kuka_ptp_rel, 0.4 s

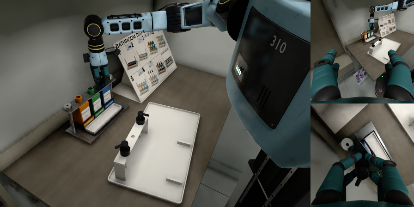R joints 40 61 -43 80 68 -87 -102, 486 -440 1020, 0 0 -100, -38 93 0, 3, tips 20 -8 131, 19 12 131, -19 9 131, -19 -10 129. L joints -28 33 51 130 -63 91 -150, 326 283 1238, 37 -85 -37, -93 -37 -8, 112, tips 19 66 131, 19 -66 131, -19 -66 131, -19 66 131. Torso joints 881. Base. Camera 337 321 1506, -9 -77 -63, -100 7 5

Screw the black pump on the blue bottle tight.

R: PTP_REL {A1 -2.49, A2 -1.30, A3 4.05, A4 0.24, A5 -2.37, A6 -1.40, A7 45.92}
R: GRIP(0.0)
R: SET_thumb({thumb_x -0.4, thumb_y -0.7, thumb_z 0.0})
R: SET_index({index_x 0.0, index_y -0.5, index_z 0.6})
R: SET_middle({middle_x 0.0, middle_y -0.3, middle_z -0.7})
R: SET_ring({ring_x 0.0, ring_y 0.3, ring_z 0.2})
